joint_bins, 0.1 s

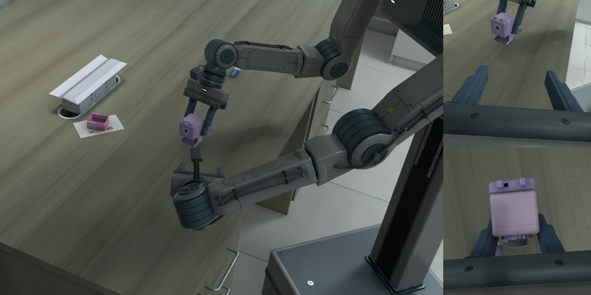R joints 5 8 98 26 -79 -36, 565 -230 79, 39 31 -87, 62 -79 0, 45. L joints 47 -4 27 61 -104 67, 643 15 146, -40 -85 -34, -90 43 0, 74. Torso joints 851. Camera 1055 957 1013, -35 -71 -61, -93 37 10

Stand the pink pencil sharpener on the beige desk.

125 135 132 128 131 143 81 128 128 127 128 128 128 171 128
